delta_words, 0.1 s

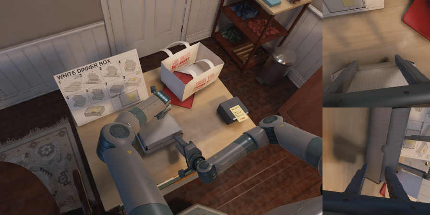R 121 1044 418, -37 58 72, -27 -81 52, 46. L 4 1046 549, -9 98 18, 89 0 46, 100. Base. Camera 1106, 3 86 51, 100 -4 0

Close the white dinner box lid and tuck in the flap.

R right 1 down 11 near 1 tipaway 0 L down 1 near 1 tipaway 0 B500500500
